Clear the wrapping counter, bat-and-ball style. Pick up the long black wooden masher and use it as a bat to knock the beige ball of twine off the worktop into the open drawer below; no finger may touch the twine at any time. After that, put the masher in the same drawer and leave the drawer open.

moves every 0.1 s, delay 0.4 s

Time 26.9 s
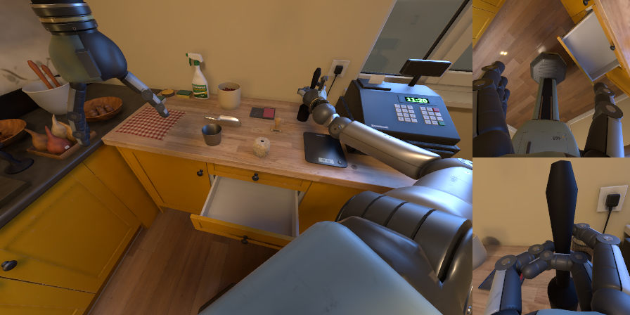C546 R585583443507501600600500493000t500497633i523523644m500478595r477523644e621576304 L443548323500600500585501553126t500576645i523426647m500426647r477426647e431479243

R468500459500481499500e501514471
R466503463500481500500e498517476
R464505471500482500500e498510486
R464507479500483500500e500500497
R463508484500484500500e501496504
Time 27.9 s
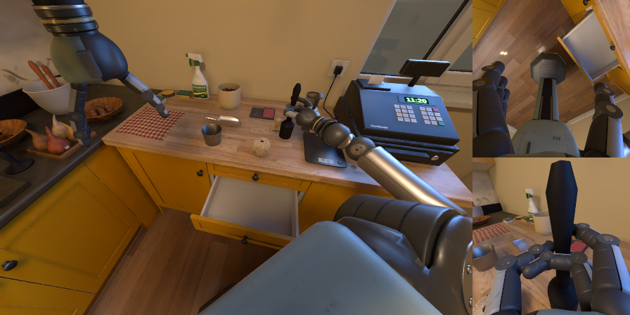C546 R555586410451500587587500549000t500497633i523522644m500478595r477523644e624594278 L443549323499600500585501553126t500576645i523426647m500426647r477426647e431480244

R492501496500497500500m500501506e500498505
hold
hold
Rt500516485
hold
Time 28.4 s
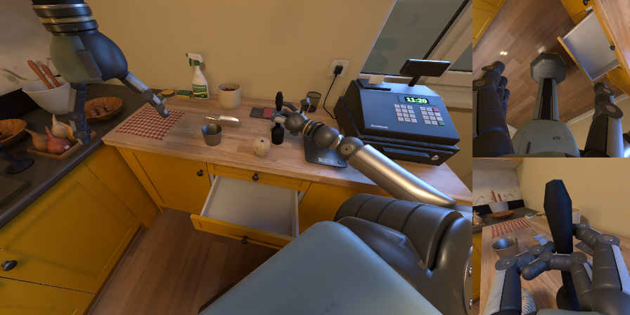C546 R540590406434500575575500566000t500499631i523523645m500478594r477523645e624592284 L443549323500600500585501553126t500576645i523426647m500426647r477426647e431479244

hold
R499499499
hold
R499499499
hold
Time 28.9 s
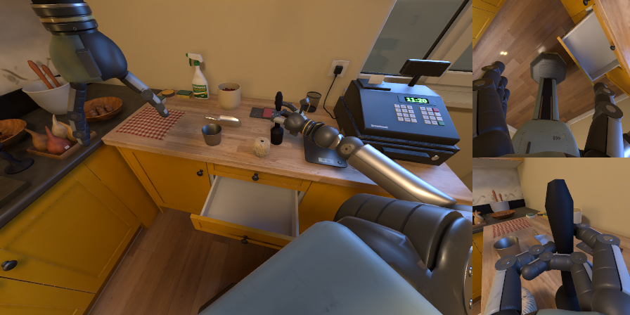C546 R539590406434500575575500566000t500499631i523524645m500478594r477523645e624591284 L443548323500600500585501553126t500576645i523426647m500426647r477426647e431479244

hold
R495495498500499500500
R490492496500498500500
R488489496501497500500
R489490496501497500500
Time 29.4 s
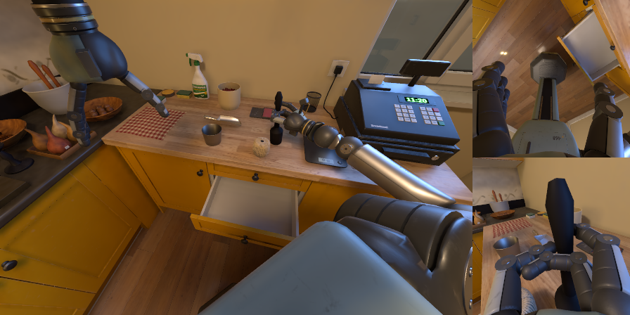C546 R539590406434500575575500566000t500499631i523524645m500478594r477523645e624591284 L443548323500600500585501553126t500576645i523426647m500426647r477426647e431479244

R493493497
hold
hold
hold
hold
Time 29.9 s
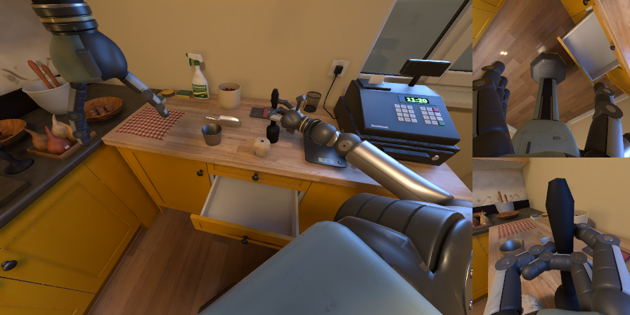C546 R534587405431500572572500569000t500499631i523524645m500478594r477523645e623591287 L443548323500600500585501553126t500576645i523426647m500426647r477426647e431479244

R488498483
R475499466500501499500e501506487
R464499452e500508484
R457498445e498510486
R459498447e496511489
R467499458e496510494
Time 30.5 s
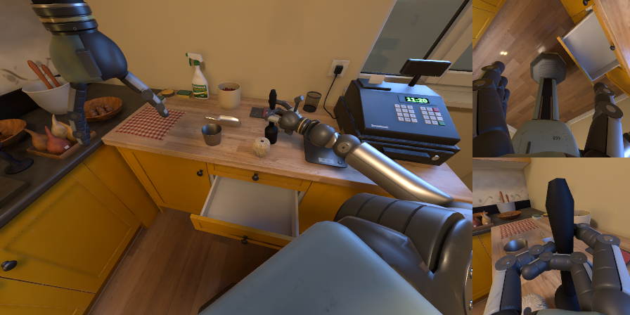C546 R532587402431500572572500569000t500499631i523524645m500478594r477523645e623591285 L443548323499600500585501553126t500576645i523426647m500426647r477426647e431479243

R482499477500499500500
R493499491
hold
hold
R500498499
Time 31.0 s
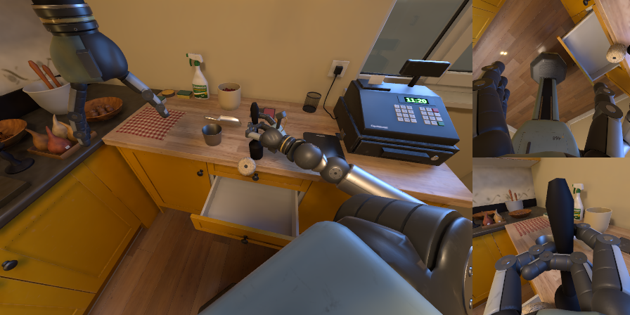C546 R511587376431500573573500569000t500499631i523524645m500478594r477523645e622597279 L443549323500600500585501553126t500576645i523426647m500426647r477426647e431479244

hold
hold
hold
hold
hold
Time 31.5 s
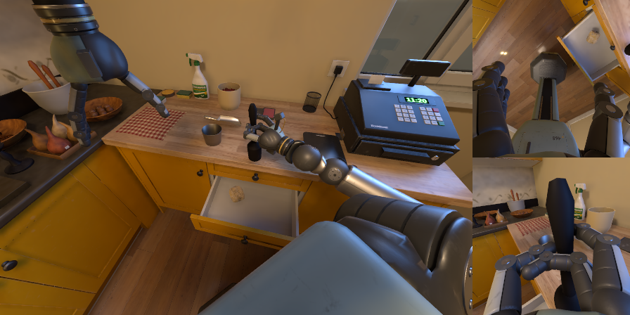C546 R510587376431500572572500569000t500499631i523524645m500478594r477523645e622597279 L443549323500600500585501553126t500576645i523426647m500426647r477426647e431480244

hold
hold
hold
hold
hold
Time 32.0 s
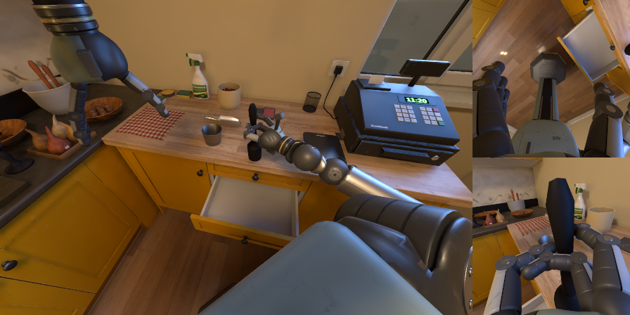C546 R511587376431500572572500569000t500499631i523524645m500478594r477523645e622597279 L443549323500600500585501553126t500576645i523426647m500426647r477426647e431480244

hold
hold
hold
hold
hold
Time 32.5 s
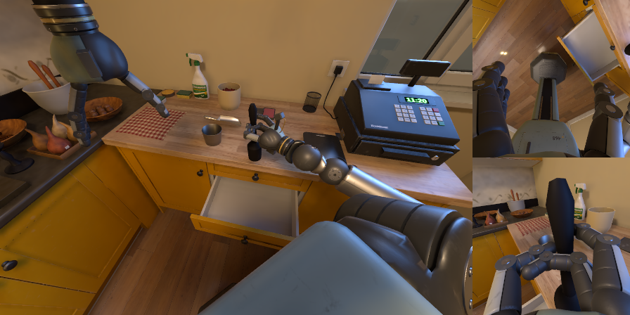C546 R511587376431500572572500569000t500499631i523524645m500478594r477523645e622597279 L443549323500600500585501553126t500576645i523426647m500426647r477426647e431480244

hold
hold
hold
hold
R498497498500497500500
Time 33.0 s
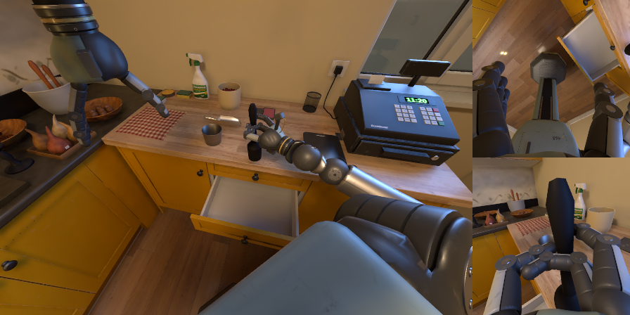C546 R511587376431500572572500569000t500499631i523524645m500478594r477523645e622597279 L443549323500600500585501553126t500576645i523426647m500426647r477426647e431480244

R495495497499494500500
R491493494498489500500
R488492490497485500500
R487494485496484501500
R486497481496485501500
R486501479497486499500
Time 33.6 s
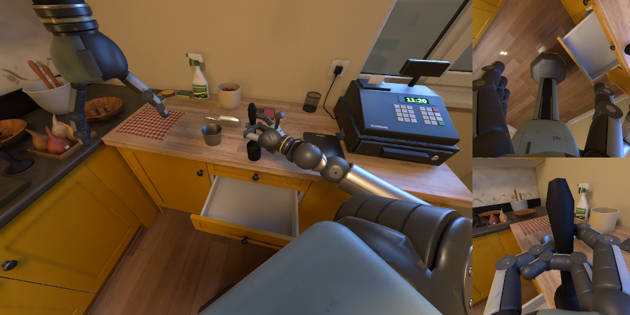C546 R510587376429500570570500571000t500499631i523524645m500478594r477523645e623596280 L443549323500600500585501553126t500576645i523426647m500426647r477426647e431480244

R486506477497487498500e503489509
R488512478497489497500e503488508
R489517479498491495500
R490523479499492492500
R492530480500492490500
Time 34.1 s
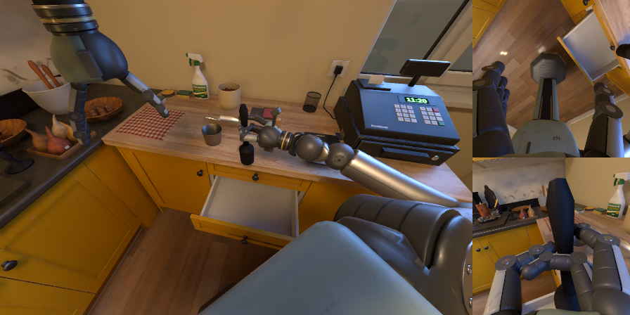C546 R503585368413503549549506587000t500499631i523524645m500478594r477523645e624589285 L443549323500600500585501553126t500576645i523426647m500426647r477426647e431479244

R493534482501493489500
R494536484501494489500
R495539486501495487500e500486516
R497542488502496486500e498483520
R498543490502496486500e496481524
